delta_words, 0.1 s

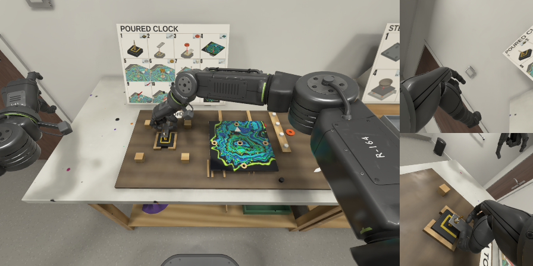R -118 445 388, 0 100 0, -100 0 1, 11, tips 14 22 91, 15 54 92, 5 38 52, -9 36 47, -18 35 43. L -405 283 374, -28 58 77, 20 82 -54, 46, tips 12 1 101, 12 -79 103, 5 -37 62, -8 -34 55, -18 -33 51. Base. Head 0 50. Camera 498, 0 77 64, 100 0 0

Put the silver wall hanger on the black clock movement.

R down 3 close 11t500506497i501494498m500500500r500500500l500500500 L close 1t500499500i500500500m500500501r500500500l500500500 B500500500 E500500
